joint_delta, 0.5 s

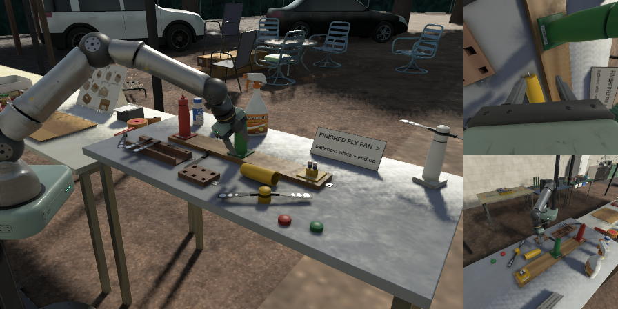R joints -35 47 -40 78 57 51 26, 716 181 105, 34 29 -89, 67 59 45, 58. Torso joints 500. Base. Camera 684 -920 566, 1 91 -41, 100 -1 0

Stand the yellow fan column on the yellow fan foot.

R539563481428497469435500 B500500500
